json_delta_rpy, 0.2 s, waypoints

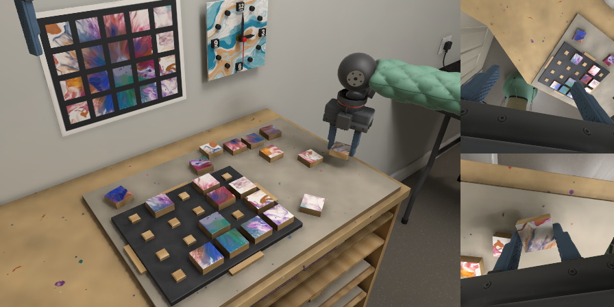R 576 -702 67, 0 0 -100, -100 -5 0, 47. L 872 -68 431, 0 0 -100, 0 -100 0, 110. Camera 334 146 611, 48 -68 -56, -81 -58 1

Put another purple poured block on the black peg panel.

{"right": {"position": {"x": 39.5, "y": 91.6, "z": 13.8}, "rotation": {"roll": 0.0, "pitch": 0.0, "yaw": 29.4}, "grip": 0.37}, "left": {"position": {"x": 0.8, "y": 0.4, "z": -0.5}, "rotation": {"roll": -0.1, "pitch": 0.0, "yaw": 0.0}}}
